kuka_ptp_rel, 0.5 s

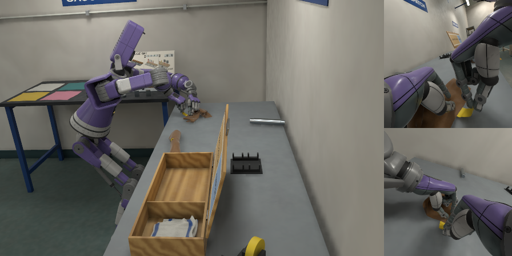R joints 135 3 -109 113 -121 84 -39, 453 107 896, 8 23 -97, 94 -35 0, 0, tips 14 40 125, 17 51 125, 6 44 66, -10 42 58. L joints 102 56 -85 97 131 -39 -39, 512 94 878, -15 -47 -87, -55 77 -32, 2, tips 17 -35 124, 15 -61 125, 6 -44 75, -10 -41 66. Torso joints 362. Base. Camera 795 -2041 1628, -12 92 -37, 99 11 -6

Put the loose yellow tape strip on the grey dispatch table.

R: PTP_REL {A1 0.01, A2 -0.70, A3 0.35, A4 0.79, A5 0.25, A6 0.93, A7 1.14}
R: GRIP(6.0)
R: SET_thumb({thumb_x -0.5, thumb_y -15.2, thumb_z 3.6})
R: SET_index({index_x -1.3, index_y 15.0, index_z 2.8})
R: SET_middle({middle_x 0.1, middle_y 0.5, middle_z 4.2})
R: SET_ring({ring_x 0.1, ring_y -0.3, ring_z 4.1})
L: PTP_REL {A1 -0.15, A2 0.14, A3 0.03, A4 0.13, A5 0.01, A6 0.06, A7 -0.11}
L: GRIP(12.7)
L: SET_thumb({thumb_x -2.6, thumb_y 2.9, thumb_z -0.2})
